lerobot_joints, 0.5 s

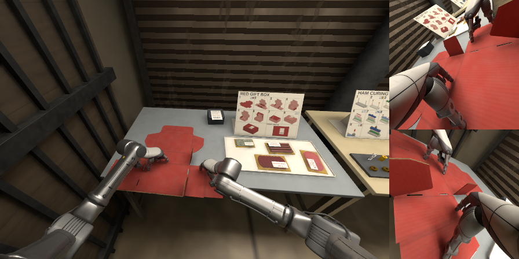R joints 28 27 -58 101 18 -56 32, 570 -24 14, 3 3 -100, 78 62 4, 77, tips 8 -16 130, 17 106 135, 7 47 81, -11 43 72. L joints 18 27 -16 94 50 -69 -30, 621 251 16, 2 -1 -100, -64 77 -2, 69, tips 9 10 133, 17 -105 136, 7 -47 80, -11 -43 71. Torso joints 821. Base. Head 5 41. Camera 133 5 728, 75 6 -66, 8 -100 0
{"right_j1.pos": 28.2, "right_j2.pos": 26.8, "right_j3.pos": -58.4, "right_j4.pos": 101.2, "right_j5.pos": 18.1, "right_j6.pos": -56.5, "right_j7.pos": 31.9, "right_grip.pos": 74, "right_thumb_x.pos": 8.1, "right_thumb_y.pos": -16.2, "right_thumb_z.pos": 129.5, "right_index_x.pos": 16.5, "right_index_y.pos": 106.3, "right_index_z.pos": 135.5, "right_middle_x.pos": 6.7, "right_middle_y.pos": 47.1, "right_middle_z.pos": 80.6, "right_ring_x.pos": -10.9, "right_ring_y.pos": 43.3, "right_ring_z.pos": 71.9, "left_j1.pos": 18.0, "left_j2.pos": 26.9, "left_j3.pos": -15.7, "left_j4.pos": 93.6, "left_j5.pos": 49.8, "left_j6.pos": -68.8, "left_j7.pos": -30.2, "left_grip.pos": 67, "left_thumb_x.pos": 8.8, "left_thumb_y.pos": 9.5, "left_thumb_z.pos": 133.1, "left_index_x.pos": 16.5, "left_index_y.pos": -104.5, "left_index_z.pos": 136.2, "left_middle_x.pos": 6.7, "left_middle_y.pos": -47.2, "left_middle_z.pos": 80.3, "left_ring_x.pos": -10.6, "left_ring_y.pos": -43.4, "left_ring_z.pos": 71.4, "t1.pos": 821.3, "forward.pos": 0.0, "left.pos": 0.0, "turn_left.pos": 0.0, "pan.pos": 4.7, "tilt.pos": 41.3}

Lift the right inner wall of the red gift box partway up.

{"right_j1.pos": 29.5, "right_j2.pos": 29.1, "right_j3.pos": -58.2, "right_j4.pos": 106.1, "right_j5.pos": 20.0, "right_j6.pos": -59.7, "right_j7.pos": 33.0, "right_grip.pos": 53, "right_thumb_x.pos": 10.6, "right_thumb_y.pos": 1.2, "right_thumb_z.pos": 133.6, "right_index_x.pos": 16.4, "right_index_y.pos": 94.1, "right_index_z.pos": 135.5, "right_middle_x.pos": 6.7, "right_middle_y.pos": 46.9, "right_middle_z.pos": 80.9, "right_ring_x.pos": -10.6, "right_ring_y.pos": 43.4, "right_ring_z.pos": 72.2, "left_j1.pos": 17.7, "left_j2.pos": 26.6, "left_j3.pos": -16.0, "left_j4.pos": 92.1, "left_j5.pos": 49.3, "left_j6.pos": -67.8, "left_j7.pos": -30.8, "left_grip.pos": 73, "left_thumb_x.pos": 8.0, "left_thumb_y.pos": 14.9, "left_thumb_z.pos": 131.7, "left_index_x.pos": 14.6, "left_index_y.pos": -105.2, "left_index_z.pos": 135.8, "left_middle_x.pos": 6.4, "left_middle_y.pos": -47.4, "left_middle_z.pos": 80.2, "left_ring_x.pos": -10.8, "left_ring_y.pos": -43.2, "left_ring_z.pos": 71.8, "t1.pos": 820.2, "forward.pos": 0.0, "left.pos": 0.0, "turn_left.pos": 0.0, "pan.pos": 4.7, "tilt.pos": 41.3}
